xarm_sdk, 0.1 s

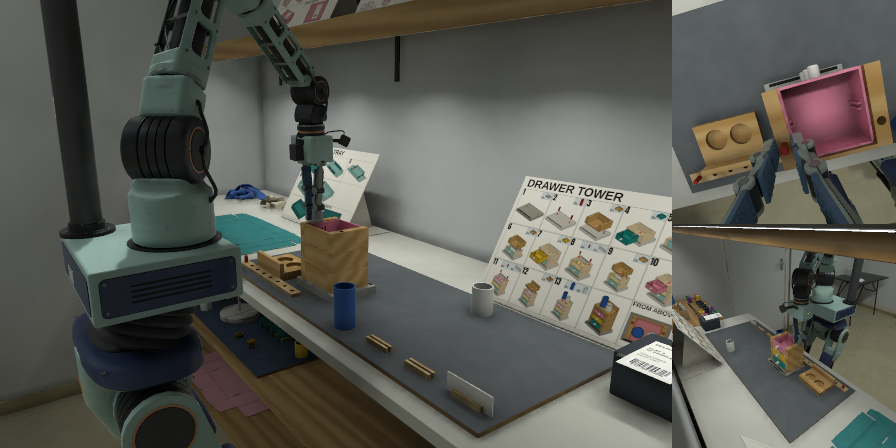R 423 217 185, 1 0 -100, -1 -100 0, 21. Base. Camera -213 -849 466, 53 81 -24, 83 -55 -1
arm.set_servo_cartesian([422.8, 216.8, 185.3, 179.8, -0.4, -0.3])
arm.set_gripper_position(131)
base.move(0.0, 0.0, 0.0)

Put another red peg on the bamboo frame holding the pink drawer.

arm.set_servo_cartesian([422.4, 217.1, 197.8, 179.7, -0.3, -0.3])
base.move(-0.2, 0.2, 0.0)
